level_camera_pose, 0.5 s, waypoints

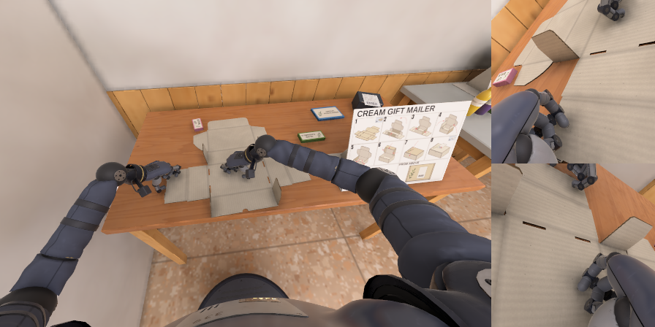R -38 591 419, 0 100 1, -94 0 33, 30, tips 15 15 107, 16 78 107, 6 43 75, -10 40 66, -21 39 59. L -296 589 385, 5 99 9, -57 10 -82, 31, tips 14 -15 108, 16 -78 108, 6 -43 75, -10 -40 66, -21 -39 59. Base. Head -7 51. Camera 1370, 0 77 63, 100 0 0
R490648355500600501406500533030t500500500i500500500m500500500r500500500l500500500 L426647346505599509443510418031t500500500i500500500m500500500r500500500l500500500 B500500500 E500500

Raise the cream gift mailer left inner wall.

R490652354500600500406500533031t500501501i500502501 L428644347506599508444510418028t505497498
